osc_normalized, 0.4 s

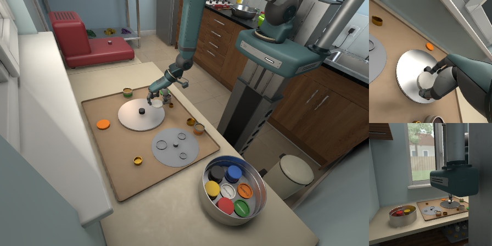R 510 -141 82, 0 1 -100, 94 -34 0, 33, tips 15 14 124, 15 79 126, 6 45 63. Base. Camera 815 434 626, -46 -53 -71, -83 54 14

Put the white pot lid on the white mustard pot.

[-0.445, -0.324, 0.050, 0.002, -0.005, -0.277, 0.64, 0.000, 0.000, 0.000, 0.000, 0.000, 0.000, 0.000, 0.000, 0.000, 0.000, 0.000, 0.000]
